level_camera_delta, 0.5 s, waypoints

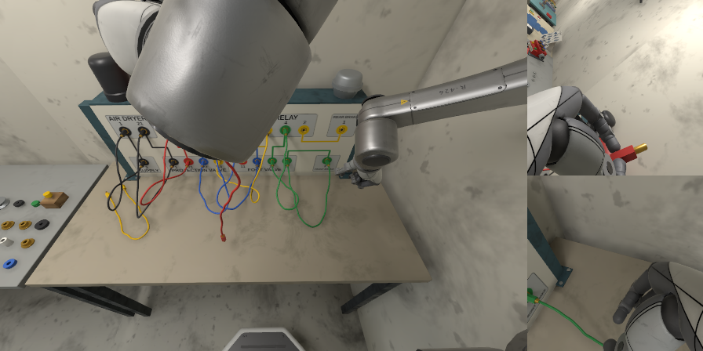R 253 460 424, -36 83 43, 92 39 1, 10, tips 17 32 122, 18 69 124, 7 47 80, -11 43 71. L -118 53 331, 8 7 99, 100 -5 -8, 2, tips 17 -37 123, 19 -61 123, 7 -49 68, -11 -47 60. Base. Head -1 47. Camera 703, 0 73 68, 100 0 0

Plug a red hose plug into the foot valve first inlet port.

R500500500500500500499t500500500i500500500m500500500r500500500 L500500500500500500498t496489496i501509496m500500500r500500500
